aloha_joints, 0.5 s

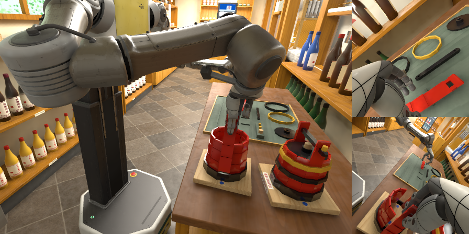R joints 48 59 -41 105 104 -76 -48, 583 -228 1012, -3 -1 -100, -10 99 0, 2, tips 17 41 135, 26 59 136, 7 60 135, -11 47 60. L joints -1 51 -10 109 30 -62 33, 549 495 861, 0 0 -100, -99 -14 0, 42, tips 14 -21 134, 26 -80 136, 7 -80 136, -11 -44 71. Torso joints 801. Base. Camera 642 -735 1267, -36 83 -43, 91 42 4
[-0.009, 0.885, -0.174, 1.902, 0.531, -1.081, 0.577, 0.41, 0.014, -0.021, 0.134, 0.026, -0.080, 0.136, 0.007, -0.080, 0.136, -0.011, -0.044, 0.071, 0.844, 1.034, -0.715, 1.835, 1.819, -1.332, -0.840, 0.02, 0.017, 0.041, 0.135, 0.026, 0.059, 0.136, 0.007, 0.060, 0.135, -0.011, 0.047, 0.060, 0.801, 0.000, 0.000, 0.000]

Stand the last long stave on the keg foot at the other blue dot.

[-0.010, 0.885, -0.174, 1.903, 0.531, -1.081, 0.577, 0.41, 0.013, -0.021, 0.134, 0.026, -0.080, 0.135, 0.007, -0.080, 0.136, -0.011, -0.044, 0.071, 0.843, 1.010, -0.728, 1.841, 1.798, -1.318, -0.818, 0.00, 0.017, 0.059, 0.128, 0.024, 0.050, 0.133, 0.006, 0.051, 0.130, -0.012, 0.046, 0.060, 0.801, 0.000, 0.000, 0.000]
